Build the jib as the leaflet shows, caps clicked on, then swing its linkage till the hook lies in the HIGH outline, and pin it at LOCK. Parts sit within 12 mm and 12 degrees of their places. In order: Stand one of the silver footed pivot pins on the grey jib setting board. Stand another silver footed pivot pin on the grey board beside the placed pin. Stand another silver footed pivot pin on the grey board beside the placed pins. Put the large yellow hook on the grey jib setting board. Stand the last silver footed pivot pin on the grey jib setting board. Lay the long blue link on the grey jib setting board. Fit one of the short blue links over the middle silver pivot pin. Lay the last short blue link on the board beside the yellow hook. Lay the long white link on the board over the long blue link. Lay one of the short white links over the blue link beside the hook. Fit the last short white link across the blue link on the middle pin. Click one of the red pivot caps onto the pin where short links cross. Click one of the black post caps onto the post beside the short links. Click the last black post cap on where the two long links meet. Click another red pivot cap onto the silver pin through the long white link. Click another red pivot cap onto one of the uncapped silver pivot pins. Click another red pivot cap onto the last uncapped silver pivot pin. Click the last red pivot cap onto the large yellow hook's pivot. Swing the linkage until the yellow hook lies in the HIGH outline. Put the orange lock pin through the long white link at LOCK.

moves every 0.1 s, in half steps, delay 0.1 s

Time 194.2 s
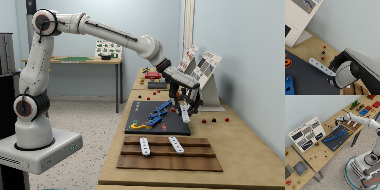C514 R544580505504600499599495488019t521546677i534586678m509586678r486561579l469559572e407494518

R480496607502506501500
R482498608503506500500
R480498607503506500500
R480498607502506501500
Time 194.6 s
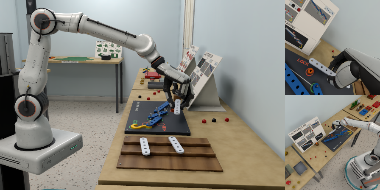C514 R540579528505600499598495483019t521546677i534586678m509586678r486561579l469559572e403492523

R481498602502506501500
R483498598502506501500
R485498579500504500500
R489498553500504500500
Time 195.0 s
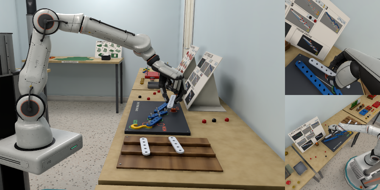C514 R536579551504600499597495478019t521546677i534586678m509586678r486561579l469559572e403493527

R494500526
hold
R498498499
hold
